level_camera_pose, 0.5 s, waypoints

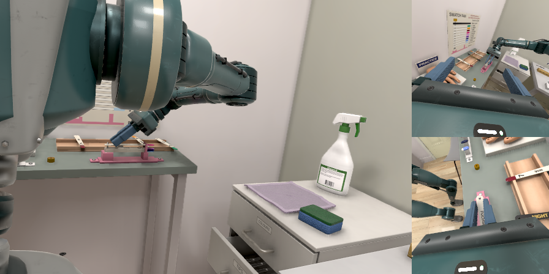R -228 256 944, -68 66 -32, -43 0 90, 15. L -519 46 741, 62 18 77, 78 -4 -62, 110. Camera 318, 3 22 98, 99 -13 0
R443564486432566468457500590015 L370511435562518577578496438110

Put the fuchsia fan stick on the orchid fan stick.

R443566486432566468457500590009
